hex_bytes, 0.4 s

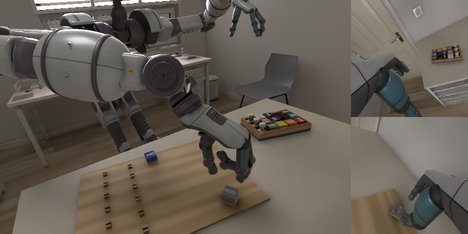R 85 325 352, 3 100 -2, 85 -4 -53, 26, tips 21 26 153, 22 89 154, 9 54 92. L 332 102 1063, 0 100 0, -70 0 71, 119, tips 22 14 152, 30 -130 154, 6 -130 154. Camera 425, -4 44 89, 100 10 0

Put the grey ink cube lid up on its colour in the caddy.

82E826903800800800C7F800800800800800800800800800801800800800800800000800800800800800800800800800
